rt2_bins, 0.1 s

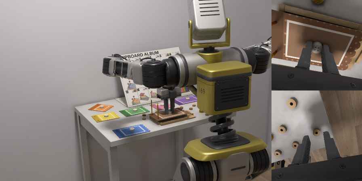R 376 -274 46, 0 0 -100, 1 -100 0, 29. L 376 31 40, 0 0 -100, 14 -99 0, 20. Base. Camera -1177 674 653, 92 -28 -29, -31 -95 -5

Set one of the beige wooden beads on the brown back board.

0 127 128 122 128 128 128 189 128 125 127 128 128 128 254 128 128 128
